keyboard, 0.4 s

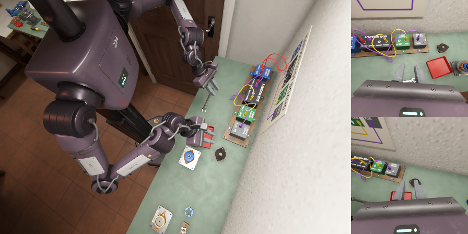R 48 673 176, 66 75 -10, -15 0 -99, 23. L 86 703 421, 49 79 -37, -59 0 -80, 26. Base. Camera 1759, -14 91 38, 99 16 0

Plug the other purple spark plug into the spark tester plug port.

L> r1 s1
